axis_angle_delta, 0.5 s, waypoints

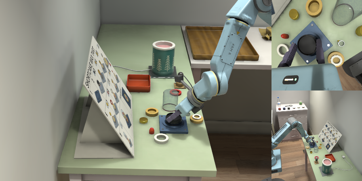R 619 184 47, 56 -32 -77, -49 -87 0, 57. Camera 753 1462 782, 1 -89 -46, -100 -2 1

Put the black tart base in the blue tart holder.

position: 0.0 -0.1 -0.7; rotation: -0.50 0.14 0.85 0.1; gripper: 5.5
